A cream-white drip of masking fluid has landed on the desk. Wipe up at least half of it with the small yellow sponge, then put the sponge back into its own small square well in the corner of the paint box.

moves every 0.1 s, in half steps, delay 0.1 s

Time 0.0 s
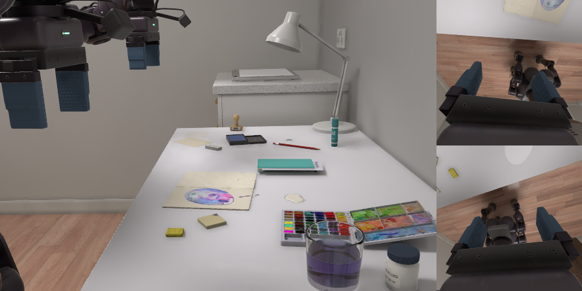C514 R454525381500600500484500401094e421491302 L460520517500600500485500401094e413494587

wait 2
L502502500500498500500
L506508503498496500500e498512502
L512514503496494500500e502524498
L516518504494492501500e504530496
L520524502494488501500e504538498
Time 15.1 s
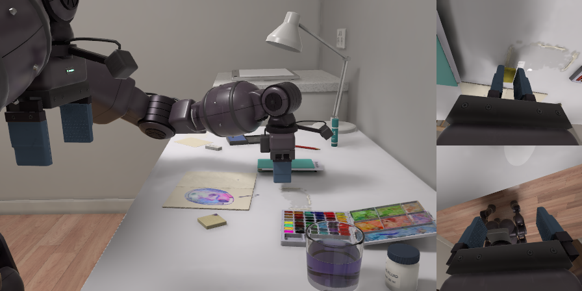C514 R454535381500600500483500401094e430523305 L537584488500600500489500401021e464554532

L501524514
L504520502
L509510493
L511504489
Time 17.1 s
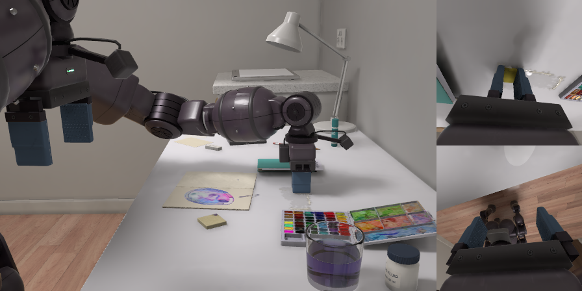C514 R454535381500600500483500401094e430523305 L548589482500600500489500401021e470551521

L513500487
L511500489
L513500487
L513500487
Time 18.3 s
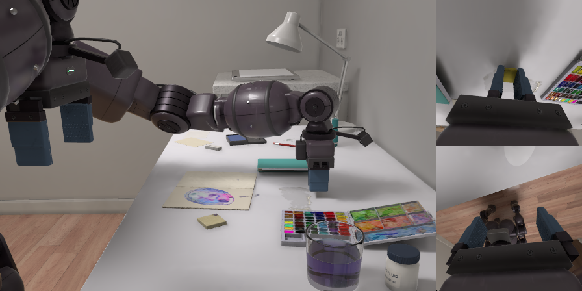C514 R454535381500600500483500401094e430523305 L555584475500600500488500401021e476545510

hold
hold
hold
hold
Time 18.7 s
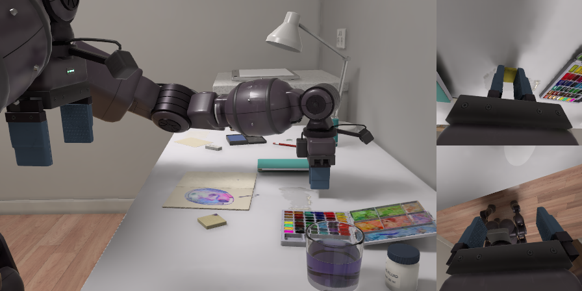C514 R454535381500600500483500401094e430523305 L556584474500600500489500401021e476545510

L497500488
L495500471
L489500447498500500500e502500478
L487500432
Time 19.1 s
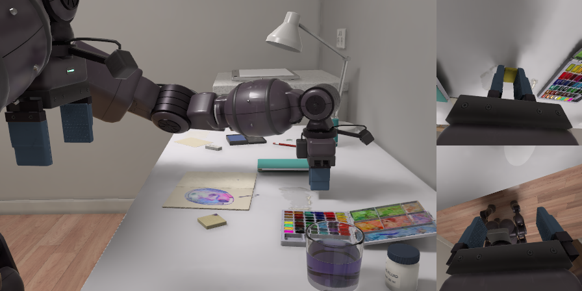C514 R454535381500600500483500401094e430523305 L555584472500600500489500401021e476545509

L486504434
L489512447
L491522467
L492526479
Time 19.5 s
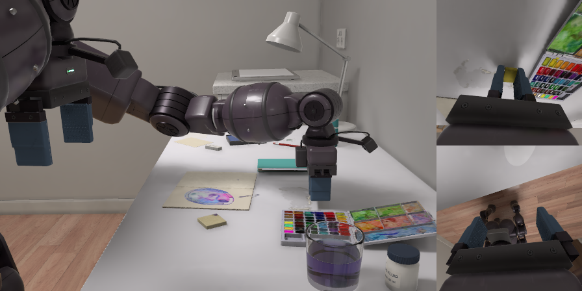C514 R454535381500600500483500401094e430523305 L553585459500600500489500401021e477546502

L489520493
L484508498
L480500504
L480500504
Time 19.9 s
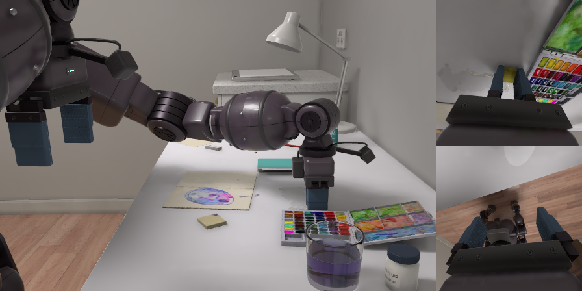C514 R454535381500600500483500401094e430522305 L550588456500600500489500401021e475548501

L481502504
L481502504
L480500504
L480500502
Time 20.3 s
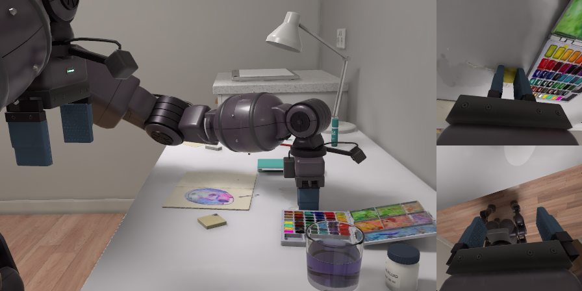C514 R454535381500600500483500401094e430523305 L546589457500600500489500401021e473552505

L480500502
L482500502
L481500504
L480500504
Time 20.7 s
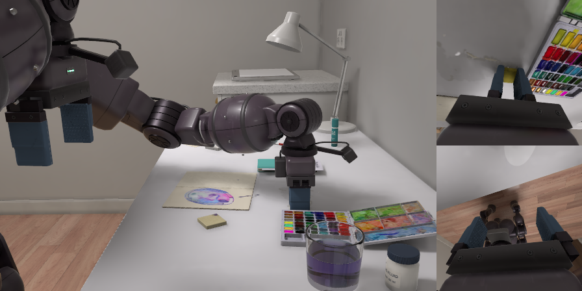C514 R454535381500600500483500401094e430522305 L542589457500600500489500401021e471554508

L480500502
L480502502
L482500502
L481500504
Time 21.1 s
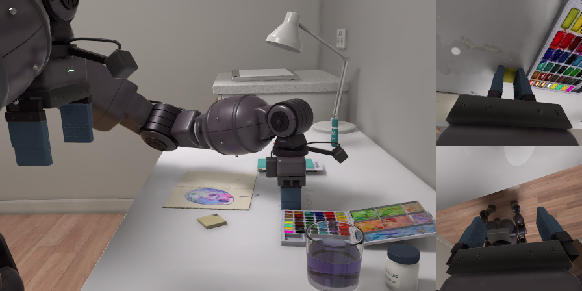C514 R454535381500600500483500401094e430522305 L537589458500600500489500401021e469557511

L480500504
L480502502
L482500502
L481498504
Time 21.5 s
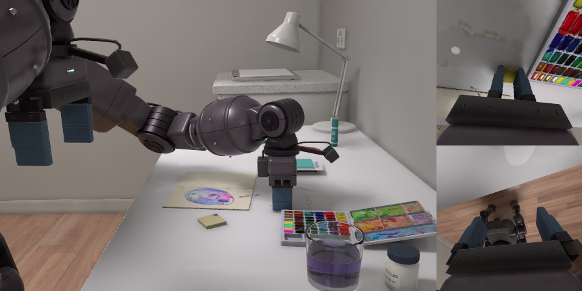C514 R454535381500600500483500401094e430522305 L533589459500600499489500401021e467559514

L483486504
L488474501e503492514
L492468501e510478517
L494470501e512474519
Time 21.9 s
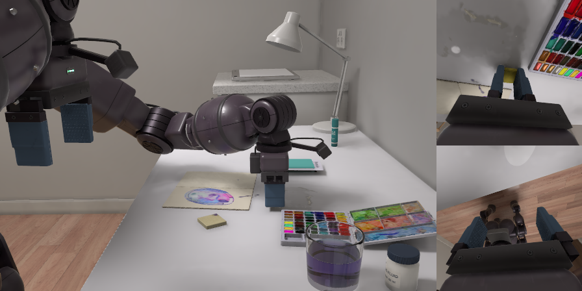C514 R454535381500600500483500401094e430523305 L530586459501600500489500401021e466559517

L496480500e509482513
hold
hold
hold
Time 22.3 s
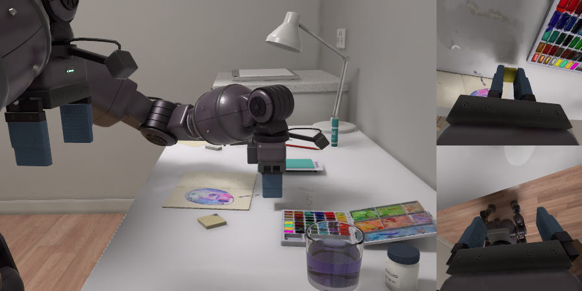C514 R454535381500600500483500401094e430523305 L529582459500600500489500401021e468556519

hold
hold
L501500490
L502500478
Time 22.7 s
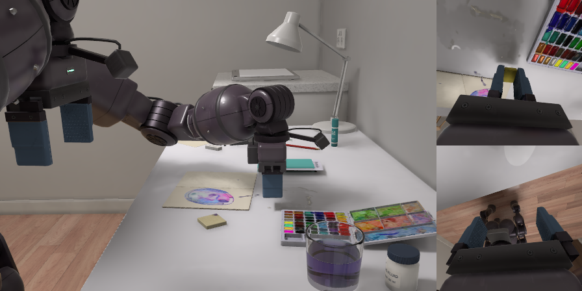C514 R454535381500600500483500401094e430523305 L529582460500600500489500401021e468555519

L504498460
L507500444500502500500
L509500425
L511498413500504500500
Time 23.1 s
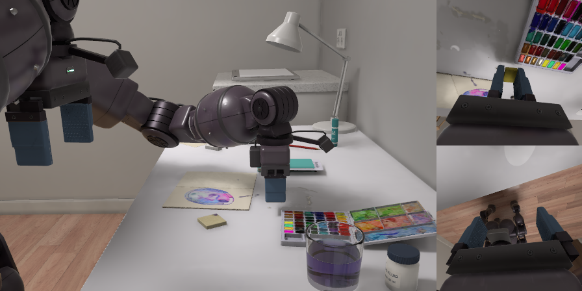C514 R454535381500600500483500401094e430523305 L530582452500600500488500401021e470555513

L511498409
L511498411500502500500
L510500421500502500500
L507498434
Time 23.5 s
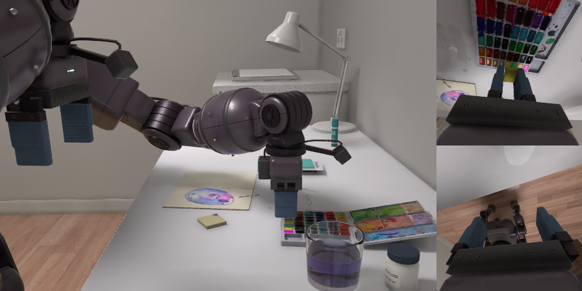C514 R454535381500600500483500401094e430523305 L532581433500600500486500401021e474552496

L505498454
L505498470
L503500486498502500500
L500500496
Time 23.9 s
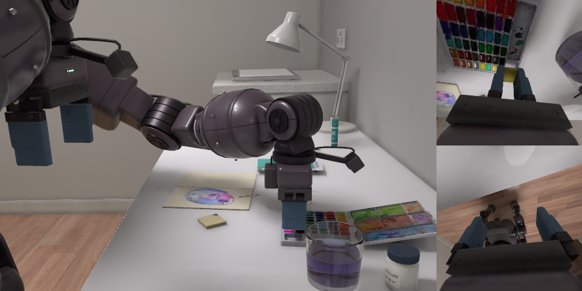C514 R454535381500600500483500401094e430523305 L533581422500600500485500401021e475549486

L498500500500500500500
L500500500
hold
L500502502
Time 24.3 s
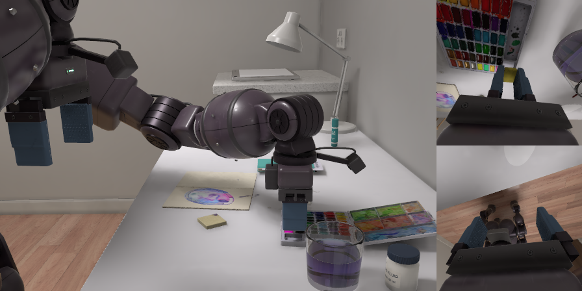C514 R454535381500600500483500401094e430523305 L533581421500600500485500401021e475549485

L498510502
L498518502
L498520502
L498516502
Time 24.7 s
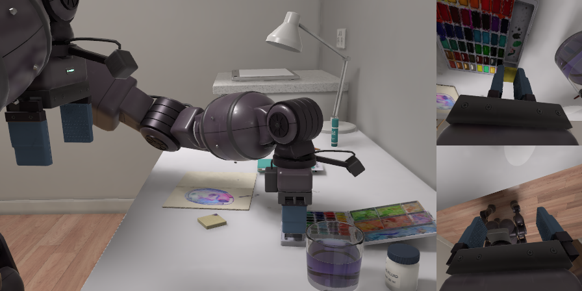C514 R454535381500600500483500401094e430523305 L533584422500600500485500401021e474550485

L500512500
L500512500
hold
hold
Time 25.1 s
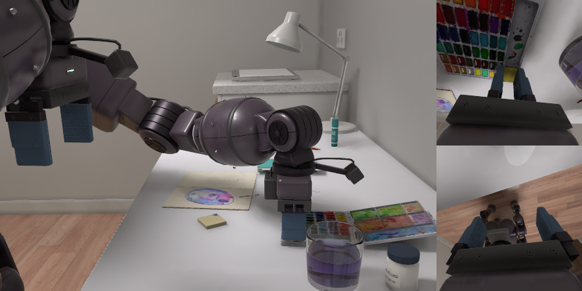C514 R454535381500600500483500401094e430523305 L533586422500600500485500401021e474551486

hold
L500500500500498500510
hold
L500500500500500500500
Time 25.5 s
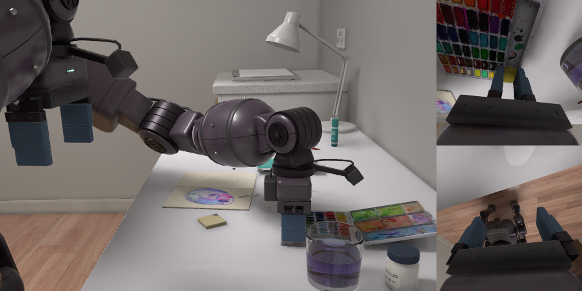C514 R454535381500600500483500401094e430523305 L533586422500600500485500401021e474551486

hold
hold
hold
L500496500
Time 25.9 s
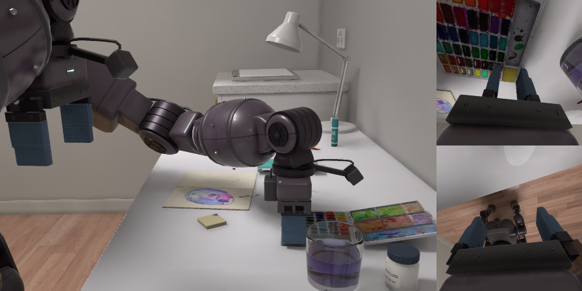C514 R454535381500600500483500401094e430523305 L533586422500600500485500401031e474551485

L500488500
L500482500
L500482500
L500486500
